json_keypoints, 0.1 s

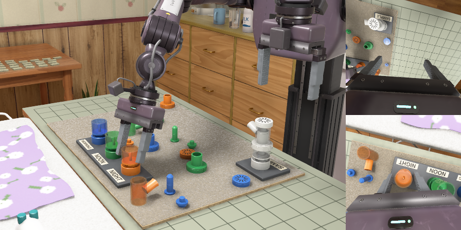R 708 -71 924, 34 1 -94, 3 -100 0, 54. L 580 238 1124, 0 0 -100, 18 98 0, 110. Base. Camera 1348 631 1371, -70 -62 -35, -67 74 1
{"right": {"points": [667.7, -72.3, 1037.3, 707.5, -33.9, 924.5, 709.5, -108.3, 924.4]}, "left": {"points": [579.5, 238.3, 1244.5, 591.5, 302.2, 1124.5, 568.2, 174.3, 1124.5]}, "base": [0.0, 0.0, 0.000]}

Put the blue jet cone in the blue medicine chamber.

{"right": {"points": [667.7, -72.1, 1049.4, 707.5, -33.7, 936.6, 709.5, -108.1, 936.5]}, "left": {"points": [579.3, 238.3, 1244.7, 591.2, 302.2, 1124.7, 568.0, 174.3, 1124.7]}, "base": [-0.1, 0.1, 0.000]}
